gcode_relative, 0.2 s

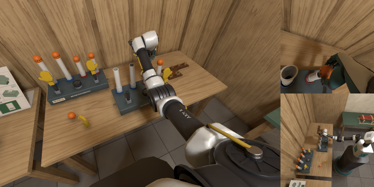R 680 -371 259, 0 0 -100, 87 -50 0, 37, tips 15 20 124, 21 72 125, 4 72 125, -12 66 122, -28 68 109. Base. Head -25 48. Camera 67 -37 721, 60 -28 -75, -42 -91 0

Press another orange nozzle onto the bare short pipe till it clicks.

G91 G1 X0.0 Y0.0 Z0.0 A0.0 B0.0 C0.0 S22.9
